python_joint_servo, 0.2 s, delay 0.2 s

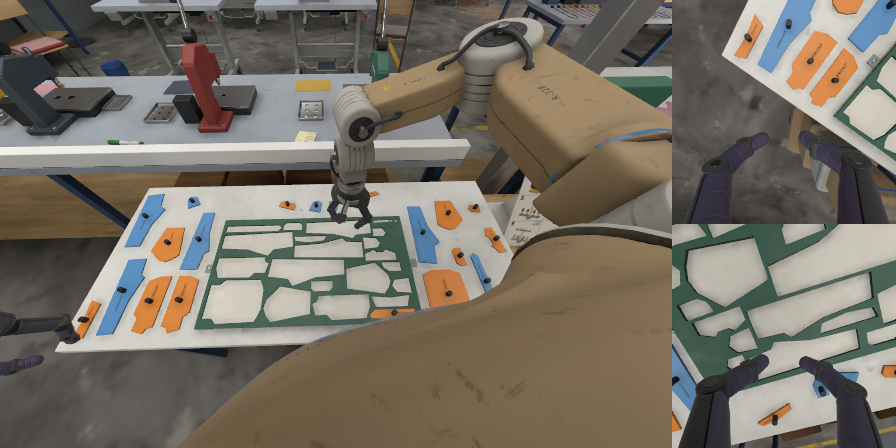R joints 93 29 -110 102 -71 -2 120, 373 -227 90, 0 -1 -100, 73 68 0, 34, tips 0 -25 146, 0 25 146. L joints 122 55 -126 121 -73 10 -108, 329 364 184, 0 0 -100, 19 -98 0, 33, tips 0 25 146, 0 -25 147. Torso joints 567. Base. Head -28 56. Camera 81 -33 604, 49 -26 -83, -47 -88 0
right.servo_j([1.626, 0.503, -1.922, 1.787, -1.246, -0.038, 2.091])
right.gripper.move(0.034)
right.move_thumb(0.000, -0.025, 0.146)
right.move_index(0.000, 0.025, 0.146)
left.servo_j([2.132, 0.960, -2.207, 2.106, -1.267, 0.171, -1.877])
left.gripper.move(0.033)
left.move_thumb(0.000, 0.025, 0.146)
left.move_index(0.000, -0.025, 0.147)
torso.move(0.567)
base.move(0.000, 0.000, 0.000)
head.move(-0.487, 0.978)

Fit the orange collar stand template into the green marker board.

right.servo_j([1.625, 0.517, -1.929, 1.747, -1.239, -0.025, 2.048])
left.servo_j([2.128, 0.956, -2.207, 2.098, -1.266, 0.173, -1.880])
